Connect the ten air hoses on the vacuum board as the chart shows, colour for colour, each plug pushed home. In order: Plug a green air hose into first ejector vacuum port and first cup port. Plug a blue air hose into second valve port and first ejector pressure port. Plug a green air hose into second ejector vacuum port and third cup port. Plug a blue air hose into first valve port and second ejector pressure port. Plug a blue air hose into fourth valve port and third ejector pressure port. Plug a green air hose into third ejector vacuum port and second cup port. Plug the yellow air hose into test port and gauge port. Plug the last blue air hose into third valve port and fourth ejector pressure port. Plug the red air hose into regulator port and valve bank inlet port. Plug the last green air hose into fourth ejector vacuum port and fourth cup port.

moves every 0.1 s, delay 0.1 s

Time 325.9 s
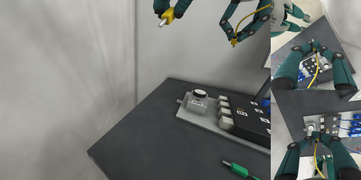C528 R579495335498600496576499435000t500494643i512497641m488514647e607448268 L511488294490598484468513594000t500507644i512503642m488486647e449421273 E500529

Rt500513493i500496498m500477489 Lt500490495i500503499m500520491
Rt500508497i500500501m500481492 Li500503499m500519492
R500500501500500500500i500499500
R499499500t500510496
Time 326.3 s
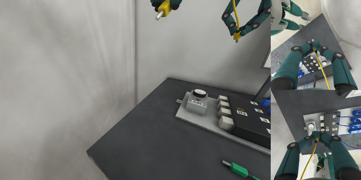C528 R579494335498600495576499435000t500492644i512498643m488514647e606448268 L511488295490598484468512594000t500508644i512502643m488487647e448421273 E500529

Rm500482492 Lt500490495
hold
B500499498
B499496494
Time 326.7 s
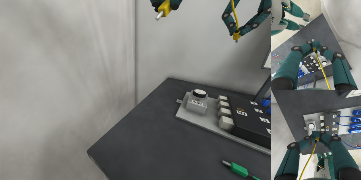C528 R578494335498600495576499435000t500492644i512498643m488514647e606448268 L511488295490598484468512594000t500508644i512502643m488487647e449421273 E500529

B498493488
B497489480
B497485473
B496481467
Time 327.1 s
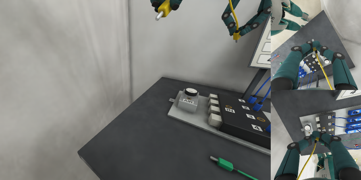C528 R579494335498600495576498435000t500492644i512498643m488514647e606448268 L511488295490598484468512594000t500508644i512502643m488487647e449421273 E500529

B494478461
B493475456
B493472451
R501500499 L501499499 B492470446
